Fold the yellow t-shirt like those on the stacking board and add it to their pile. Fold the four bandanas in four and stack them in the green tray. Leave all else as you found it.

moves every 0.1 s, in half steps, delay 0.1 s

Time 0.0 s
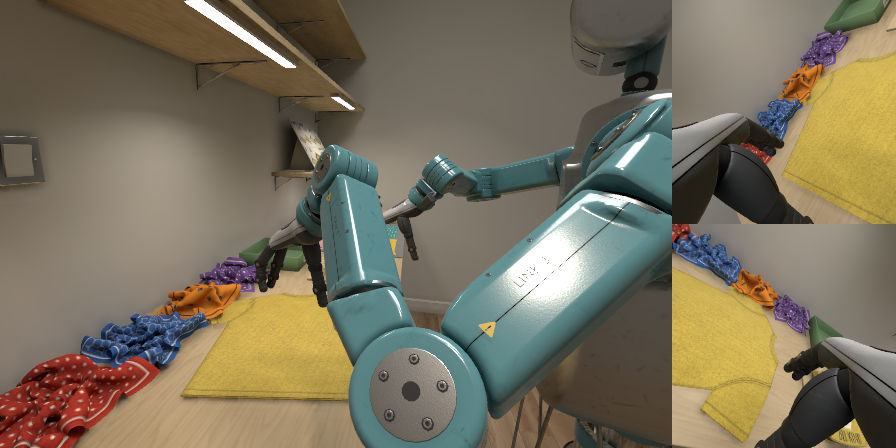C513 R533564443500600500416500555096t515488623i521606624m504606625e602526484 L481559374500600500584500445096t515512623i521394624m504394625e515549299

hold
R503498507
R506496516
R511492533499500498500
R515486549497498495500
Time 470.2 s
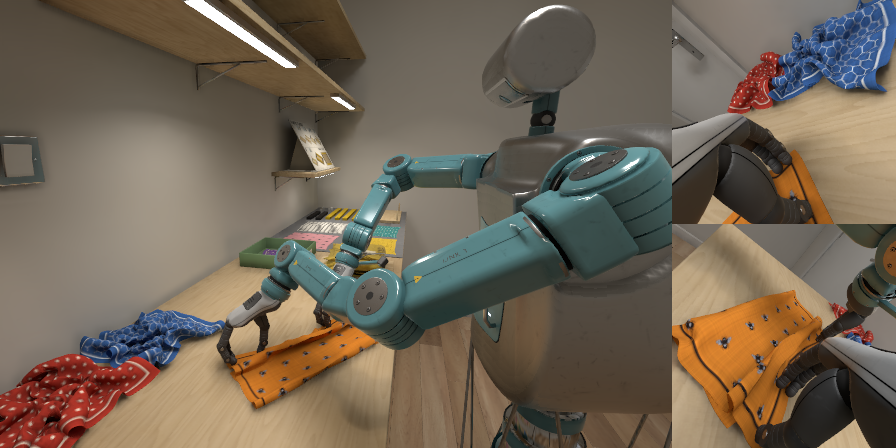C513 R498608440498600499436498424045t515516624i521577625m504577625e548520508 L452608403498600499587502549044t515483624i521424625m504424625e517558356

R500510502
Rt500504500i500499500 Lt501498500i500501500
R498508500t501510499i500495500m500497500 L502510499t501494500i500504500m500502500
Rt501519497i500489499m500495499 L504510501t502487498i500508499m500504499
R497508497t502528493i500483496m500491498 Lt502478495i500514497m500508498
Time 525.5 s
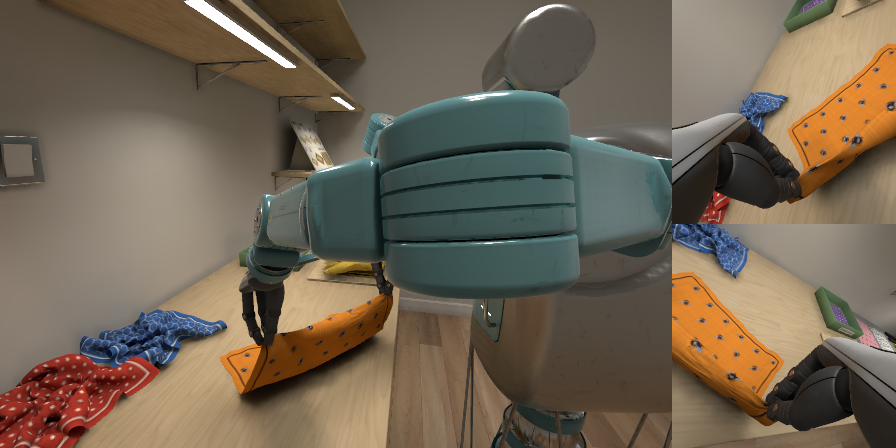C513 R526576414506600494435508575000t515541625i523550626m504550625e528494461 L471576367506600494566491425000t514461625i520449626m504450625e516508289

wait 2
R499500504 L497500503
R496500507502500500500 L496500509501500502500
R493500513503500503500 L492500515503500505500
R490500516505500505500 L489500520505500505500
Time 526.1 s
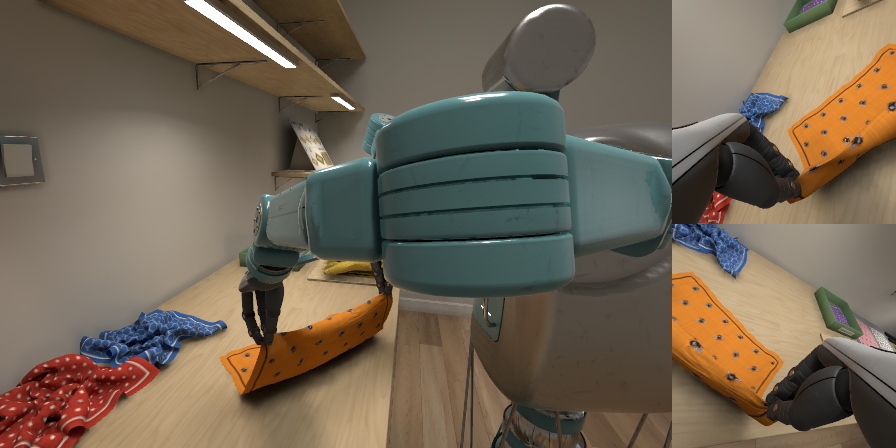C513 R526576415505600494435508575000t515541625i523550626m504550625e528494461 L470576368506600494566492425000t514461625i520449626m504450625e516509290

R487502521507500506500 L484502523507500506500
R484502525507502506500 L481502526507502506500
R483504527507502506500 L481504528508502508500
R483504527508500508500 L481504528508500508500
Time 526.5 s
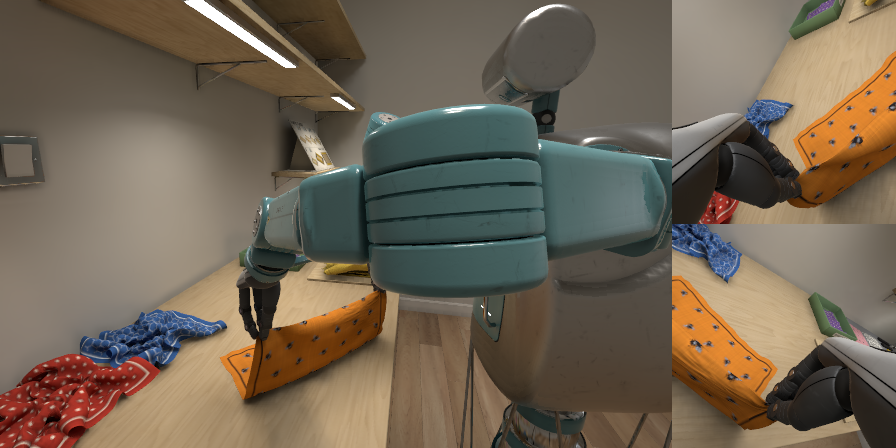C513 R523576419502600498435503576000t515541625i523550626m504550625e528493462 L467576372502600498566498425000t514461625i520449626m504450625e514510292

R481504526510500509500 L481506528508500508500
R479506526510500509500 L479506526508500508500
R479510526508500508500 L480508524510500509500
R480512524508500508500 L480512524510500509500
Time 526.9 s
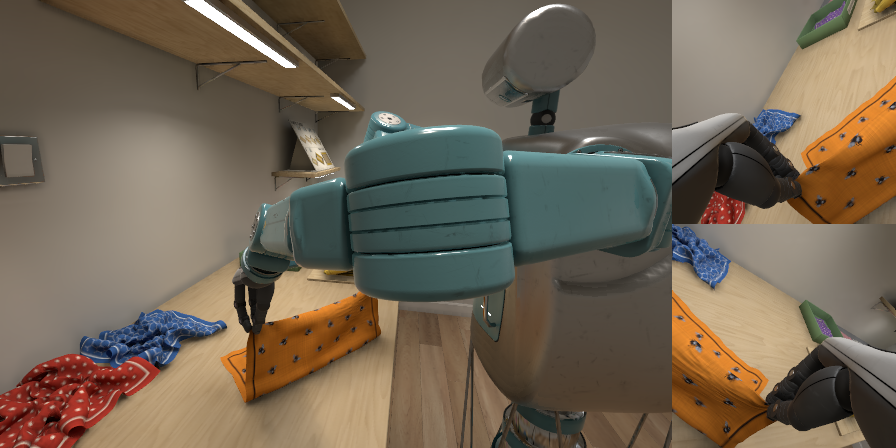C513 R519577425496600505435494576000t515541625i523550626m504550625e528493463 L463577378496600504566506425000t514461625i520449626m504450625e512512295

R480514522508500508500 L480514524508500508500
R480516522510500509500e494520501 L480516524508500508500
R480516522511500507500e494528509 L480516522510500509500e490516516
R480518524509500506500e494526509 L481518520511500507500e494516515
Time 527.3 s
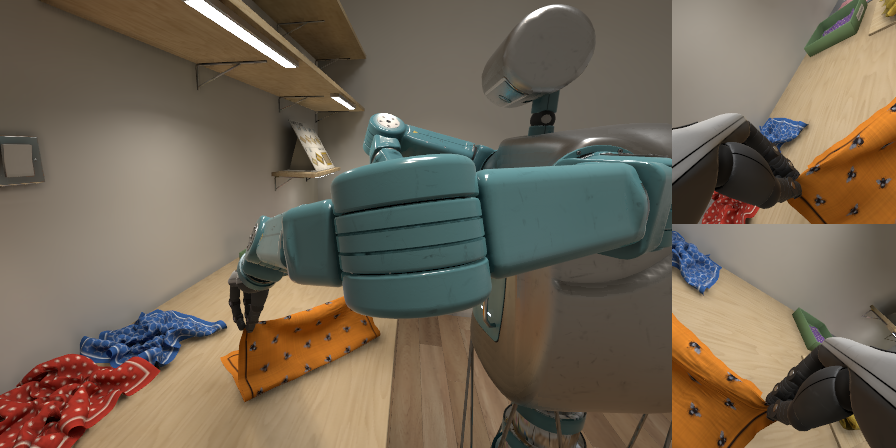C513 R514580430490599511436485575000t515541625i523550626m504549625e528495463 L458580384490599511565515425000t514461625i520449626m504450625e510516298

R480516522508500508500 L480514522510500509500
R483522521510500509500 L485524521508500508500
R481522520510500509500e494528501 L481522520508498508500
R483522521508500508500e495540513 L483522521510500509500
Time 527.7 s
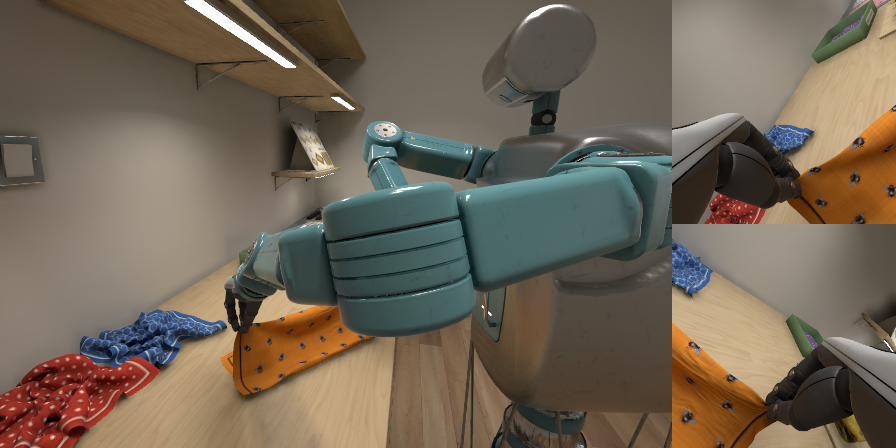C513 R510584435485597518437477574000t515541625i523550626m504549625e527499464 L454584389485597517564523427000t514461625i520449626m504450625e509521301

R485522521508500508500e496538509 L483524521510500509500
R485524519510500509500e495536503 L483524519510500509500
R484526517510500509500e497542505 L486526517508500508500
R484526517508500508500e498538508 L486526517508500508500
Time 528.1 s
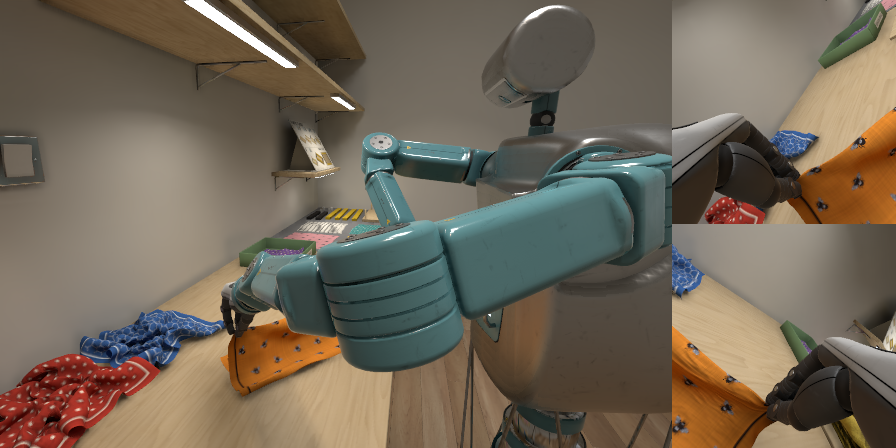C513 R506588439480595524438468572000t515541625i523550626m504549625e526507465 L450588393479595524562532429000t514461625i520449626m504450625e508529304

R485526519508500508500e500540508 L485526519510500509500
R485528519508500508500e501542506 L486528517511500507500
R486528517508500508500e503548513 L484528517508500508500
R488528516508500508500e505550512 L486528515508500508500
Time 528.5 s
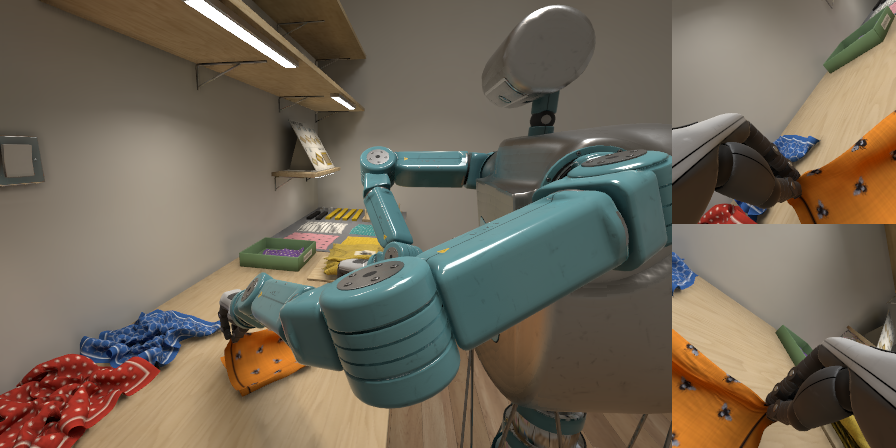C513 R503594443475592530440461570000t515541625i523550626m504549625e525516467 L447594397474592530560540431000t514461625i520449626m504450625e509537307

R493532511507500506500e506552510 L491532510507500506500
R495534505e508550510 L495534505
R498534500496500499500e510544519 L498534501499500498500
R500530498491500494500e513536524 L500530498493500494500
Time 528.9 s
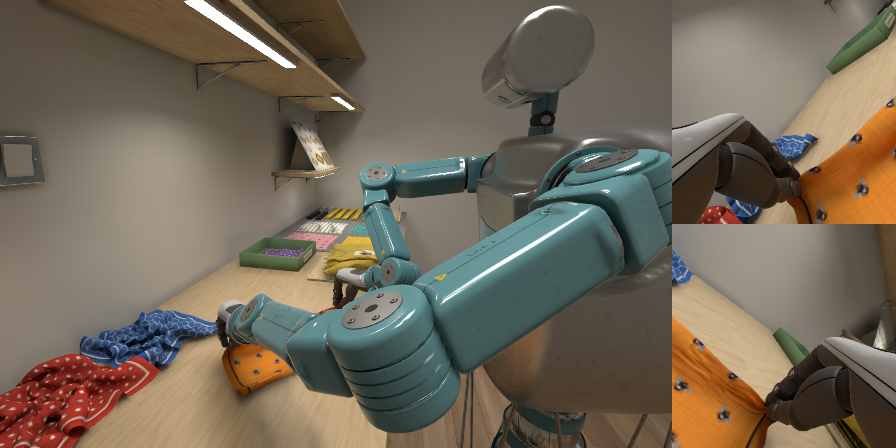C513 R501600446471589535442455568000t514541625i523550626m504549625e527526469 L445600399471589534559545433000t514461625i520449626m504450625e511545310

R502524499490500491500e511520523 L502522499490500491500
R503516497490498491500 L505514497488500491500
R503510497491498494500 L503508495489498493500
R503506497493500494500 L501506496493498494500
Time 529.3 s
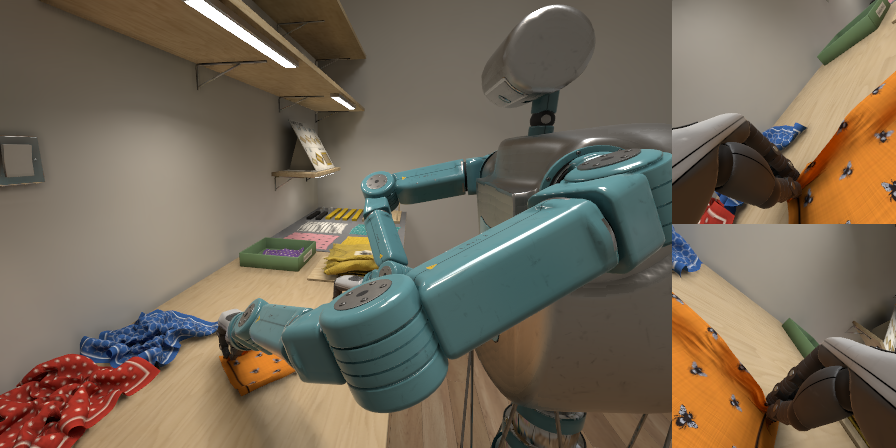C513 R501605445476593529440462571000t515541625i523550626m504549625e529531473 L446605399475593528561538430000t514461625i520449626m504450625e509542313

R502502499
L500500500
hold
hold
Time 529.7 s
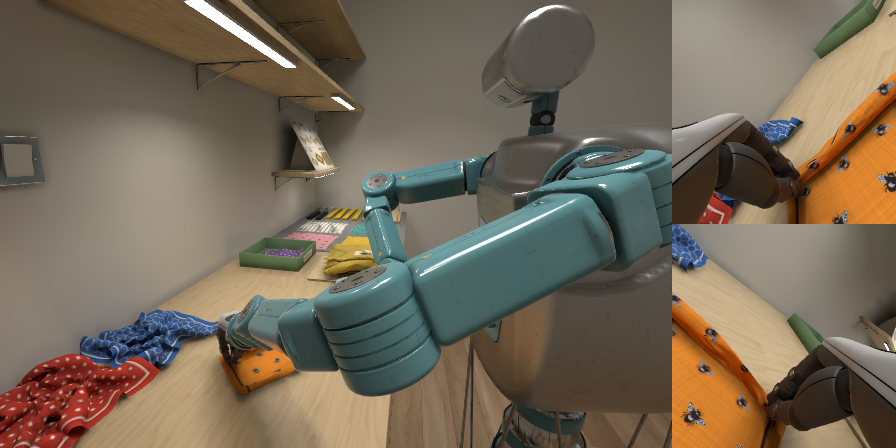C513 R502606445478594526439466572000t515541625i523550626m504549625e529531474 L446606398478594525562534430000t514461625i520449626m504450625e508540314

R500500500
Rt502514495i498491497 Lt502485495i500509496m500503498
Rt501507498i498497499m500501500 Lt502492497i500503498m500499499
Rt501499499i499504499m500506500 Lt501500499i500496500m500495500
Rt501497500i499509501m500507501 Lt501503500i500494500m500494501
Rt502496500i499510501m501506501 Lt501504500i500495499m500494500
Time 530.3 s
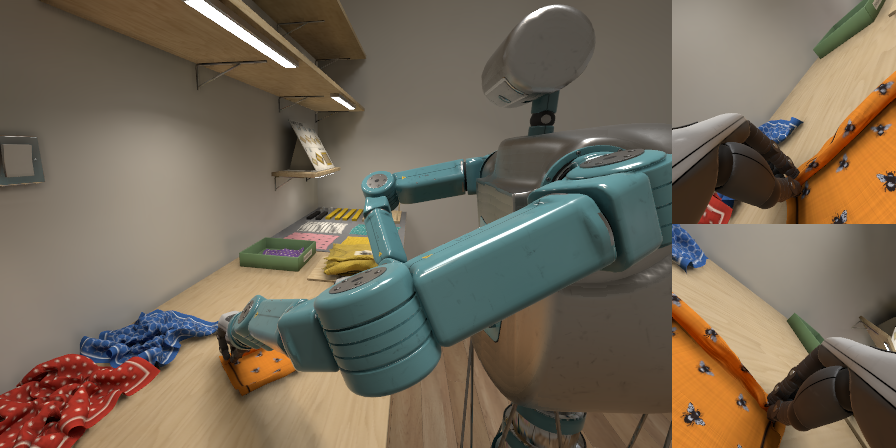C513 R502606445478594526439466572000t514540625i522551626m504552625e529531474 L446606398478594525562534430000t514460624i521447626m504448625e508540314

Rt501496500i499505500 Lm500497500
Rt500498500i500500499m500501500 Li500499500
hold
Rt500498500i500501500m500502500 L500498500t500502500i500498500m500498500
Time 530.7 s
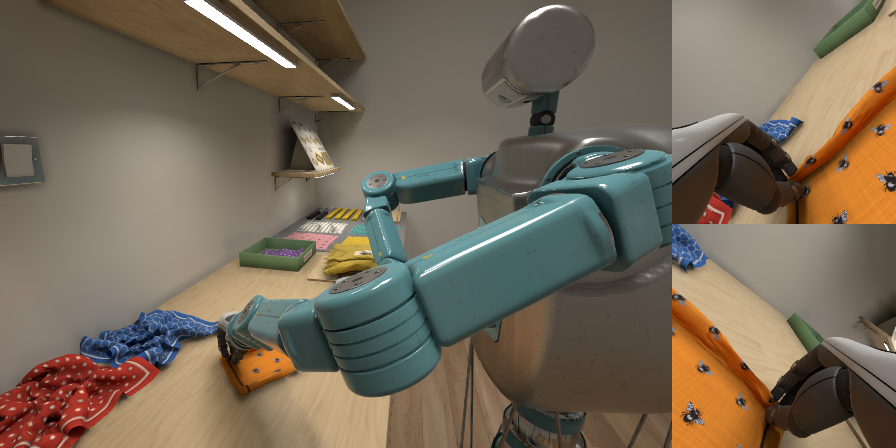C513 R502606445478594526439466572006t515536624i521558625m504557625e529531474 L446606398478594525562534430006t515464624i521442625m504443625e508540314

R500498500m500502500
R500496500t500496500i500504500m500504500 L500498500t500504500i500496500m500496500
R500496500 L500496500
R500496500t500496500i500504500m500505500 Lt500505500i500496500m500495500
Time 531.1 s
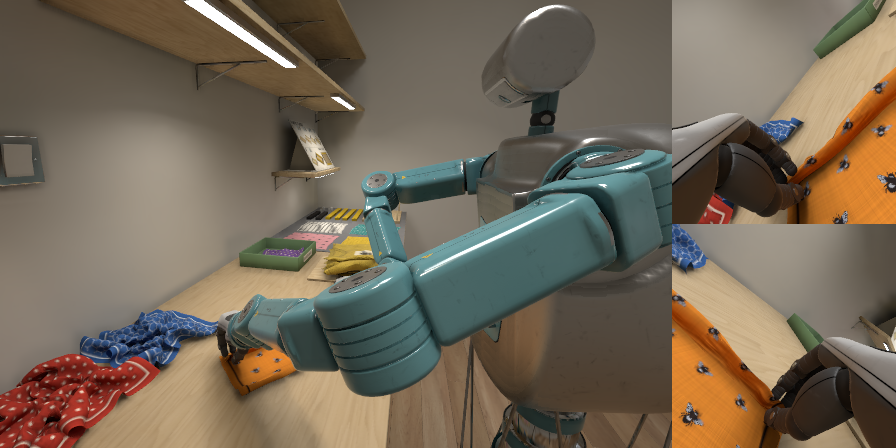C513 R502606445478594526439466572012t515534624i521560625m504560625e529531474 L446606398478594525562534430012t515466624i521440625m504440625e508540314

R500494500t500497500i500503500 L500496500i500497500
R500494500t500496500i500504500m500504500 L500494500t500505500i500495500m500495500
R500494500t500496500m500503500 L500492500
R500492500t500496500i500504500m500504500 L500492500t500505500i500495500m500495500
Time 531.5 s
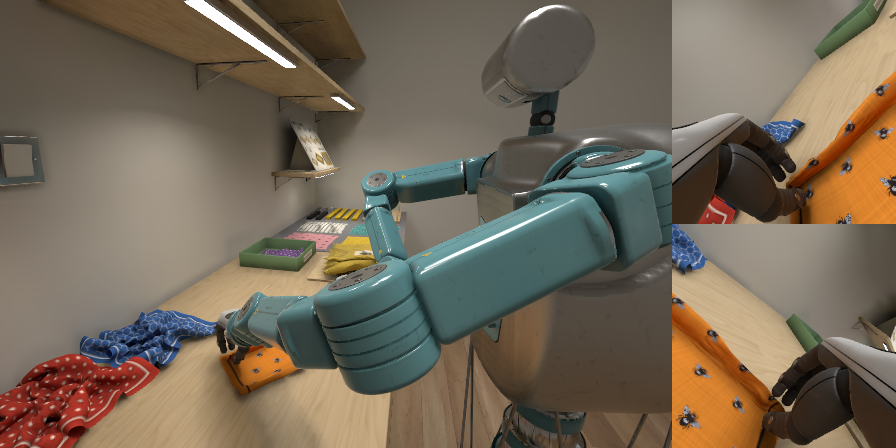C513 R502605445478594526439466572020t515529624i521564625m504565625e529530475 L446605398478594525562534430022t515471624i521435625m504435625e508540313

R500492500t500496500i500504500m500504500 L500492500m500497500
R500494500 L500494500
hold
hold
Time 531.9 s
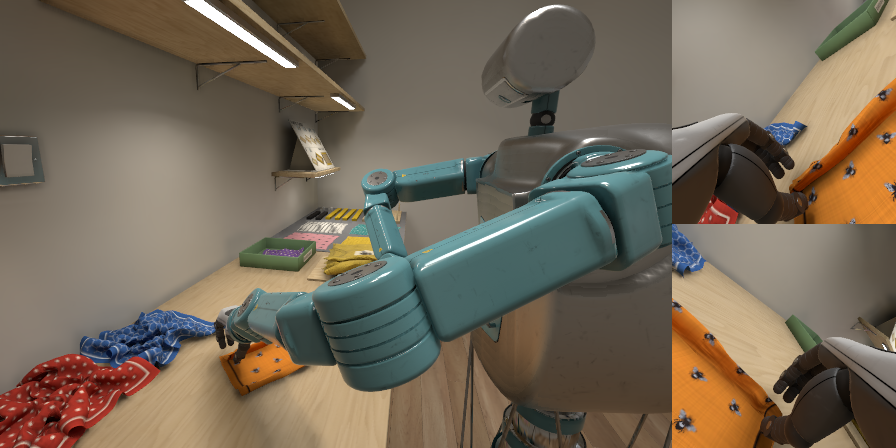C513 R502603445478594526439466572028t515525624i521569625m504569625e529529475 L446603398478594526562534430029t515475624i521431625m504431625e508539313

hold
R500490500t501496500i500504500m500504500 L500490500t500504500i500496500m500496500
R500478500 L500478500
R500462500i500503500m500503500 L500462500i500497500
R500454500500498500500t500498500 L500454500t500502500i500498500m500498500
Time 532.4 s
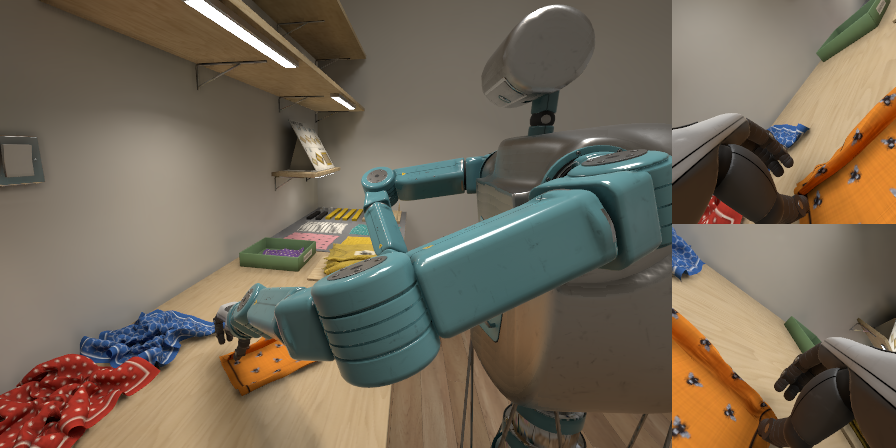C513 R502600445478594526439466572035t515522624i521572625m504572625e529528476 L446600398478594525562534430036t515478624i521428625m504428625e507537312

R500452500499490498500t500493500i500506500m500506500e500456518 L500452500500492498500t500507500i500493500m500493500
R500456500497480495500t500492500i500508500m500508500 L502456500499482494500t500508500i500492500m500492500
R501464496495472495500 L504462501498476491500i500494500
R503470495493466494500 L503468503498472491500e497492503
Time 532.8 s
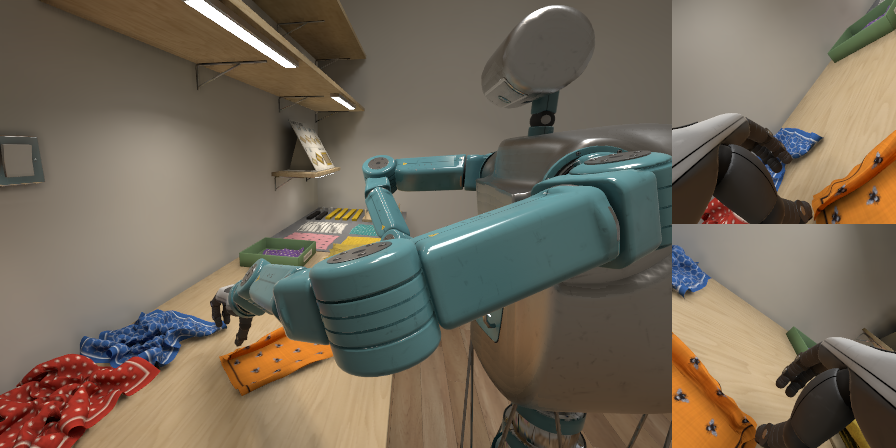C513 R502591444477595522432468566048t515516624i521578625m504579625e529520480 L446591398478595523569532435049t515485624i521421625m504421625e507533310

R506474491494464492500 L504472501498472491500
R507476487494466492500 L506474501500472492500
R509480481494466492500e516464528 L508480500498472491500
R509482480493466494500e516466526 L510484500498470491500
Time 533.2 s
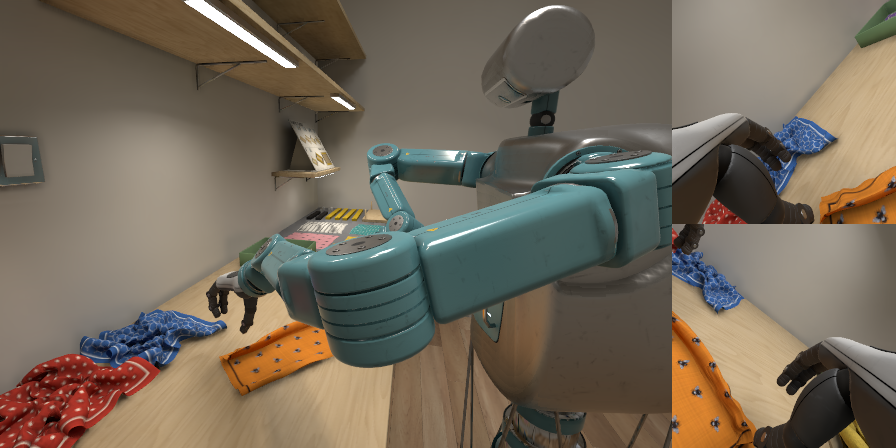C513 R503585442478597512416475548052t515514624i521580625m504580625e532512487 L447585398480596518583527450052t515487624i521420625m504419625e506532311

R509484478493466494500e517468525 L510484500498470491500
R510486476493466494500 L512486501498472491500
R511488472494464492500 L513488499498472491500
R514492468494466492500 L515492499498472491500
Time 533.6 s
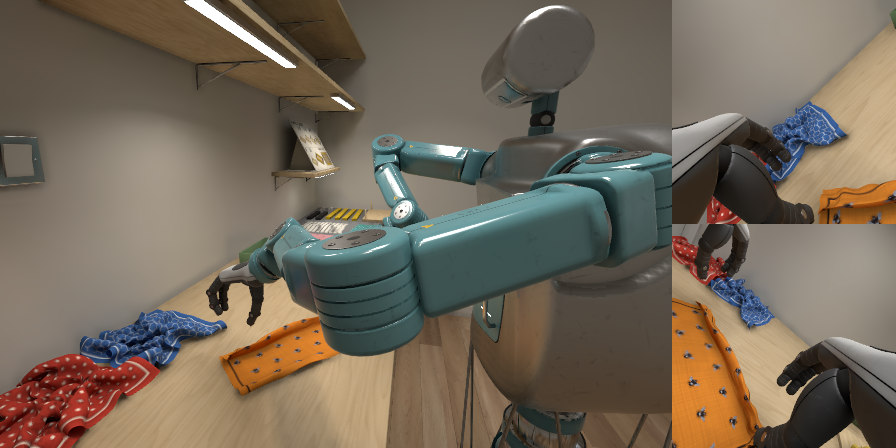C513 R505582436481598502405481526052t515514624i521580625m504581625e536505492 L450582398483598513593520468052t515487624i521420625m504419625e505531314

R511494470493470494500 L512494501498474491500
R510496474495474495500 L510496500497478493500
R507498481497480497500 L508498500499484496500
R506500485497488497500 L506500499499490498500
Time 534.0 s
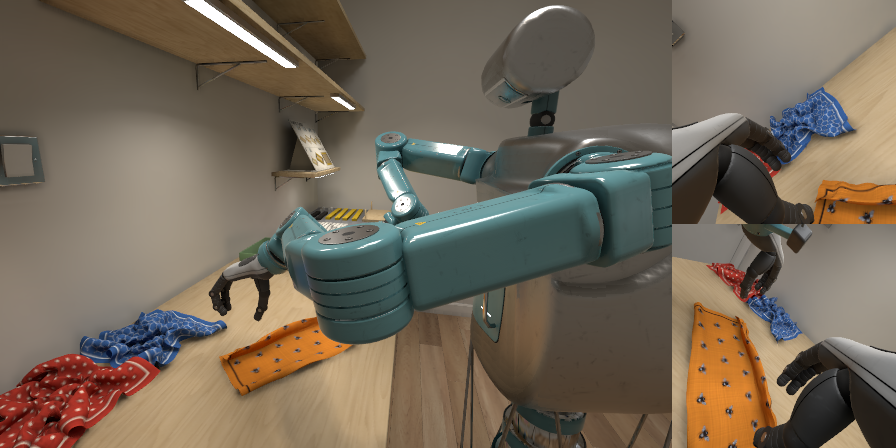C513 R508581430485599495401485506052t515514624i521580625m504581625e538503496 L452581398486599509598515485052t515487624i521420625m504419625e504531318

Re500492500
R500500498498498500500
L500500498
R500500500500500500500
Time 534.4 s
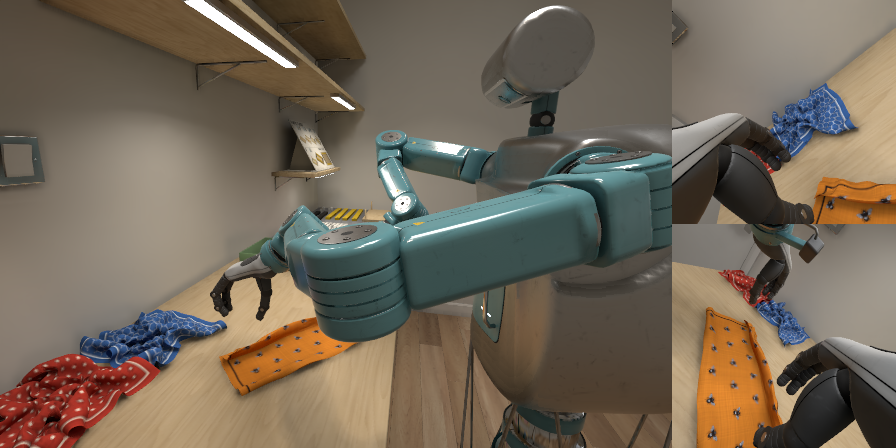C513 R508581429486599493401486502052t515514624i521580625m504581625e539502496 L453581398487599508598514488052t515487624i521420625m504419625e504532320

hold
R496500499500498500500t500503500i500499500m500499500 L504500501500498498500t501497500i500501500
R486500499500496500500t500507500i500496500m500498500 L512500503502496499500t501493500i500504500m500502500
R474500496500490498500t500502500i500499500m500499500 L523500506502492499500t500498500i500501500m500501500
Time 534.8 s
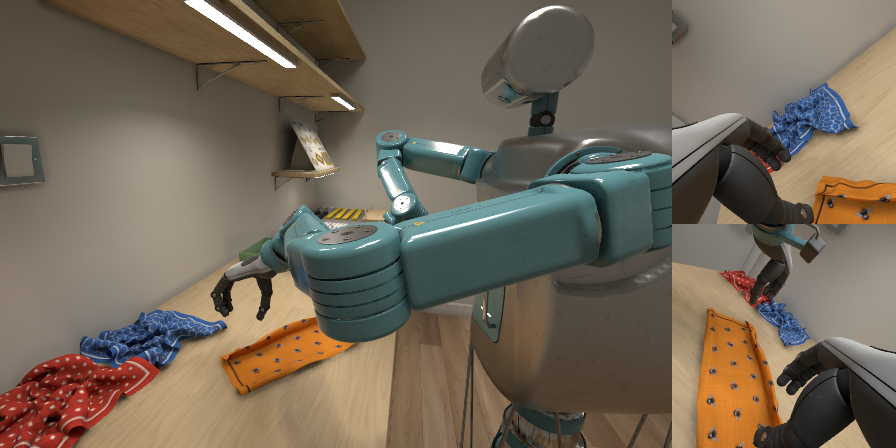C513 R508581428486599493401486501050t515515624i521580625m504580625e539502496 L454581397487599508598514489051t515485624i521420625m504419625e504532319

R463502493499484498500t500499500i500499500m500499500 L535502506502488499500t500494500i500504500m500502500e498500508
R448502492499478496500m500499500 L547504509502484499500t500502500i500499500
R436504491499474496500 L559504512503480497500
R431504490499470496500e498484491 L565506513505478497500i500499500
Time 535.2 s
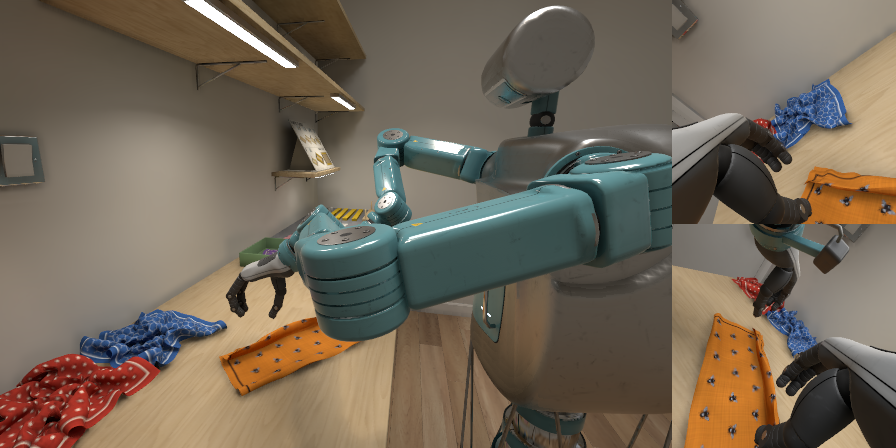C513 R499582427490599491401489489048t515516624i521578625m504579625e540501497 L462581399487599509599513499045t515482624i521423625m504421625e504532321

R432508490497466495500e496492491 L563508513505476497500t500502500
R435510489497466493500e493510494 L559512510505474495500
R441512490497466493500e489510487 L557512511505474495500
R447516491497464493500e482502473 L551516510503476497500
